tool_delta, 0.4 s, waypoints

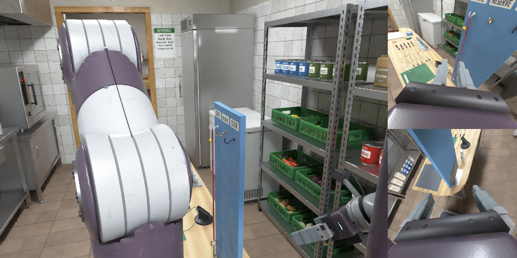R 265 421 554, -51 67 55, 78 9 62, 94. L -75 299 666, 48 30 82, 85 5 -52, 25. Base. Camera 724, -1 28 96, 100 3 0

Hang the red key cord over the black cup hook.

R500500500 L563468583446514508500 B500500500
